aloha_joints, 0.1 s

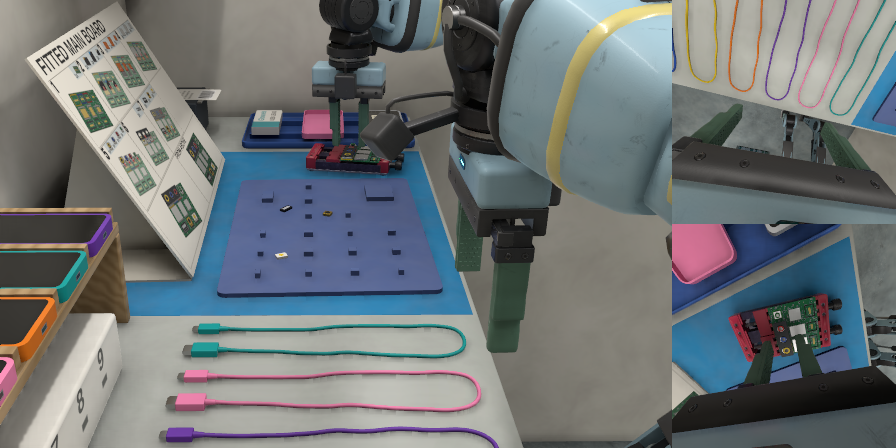R joints 110 74 -68 104 89 -101 131, 471 -444 52, -1 -1 -100, -98 21 1, 32. L joints 137 54 -83 124 109 -101 72, 404 226 142, 0 0 -100, 0 -100 0, 110. Torso joints 338. Base. Camera 537 722 426, -3 -91 -41, -100 4 0
[2.390, 0.940, -1.441, 2.163, 1.898, -1.763, 1.265, 1.00, 1.912, 1.286, -1.194, 1.809, 1.552, -1.766, 2.295, 0.29, 0.338, 0.000, 0.000, 0.000]

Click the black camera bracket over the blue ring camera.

[2.390, 0.940, -1.441, 2.163, 1.898, -1.763, 1.265, 1.00, 1.912, 1.286, -1.194, 1.809, 1.552, -1.766, 2.295, 0.12, 0.338, 0.000, 0.000, 0.000]
